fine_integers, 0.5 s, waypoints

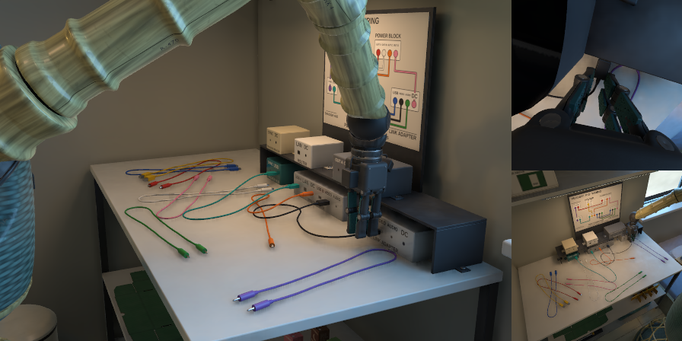R 795 -279 49, -1 0 -100, -20 -98 0, 19. Camera -18 -1038 464, 56 79 -26, 82 -58 -1
79478,-27945,4878,31251,-3149,-192,1908

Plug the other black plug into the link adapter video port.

80252,-28123,4895,31265,-3082,206,0
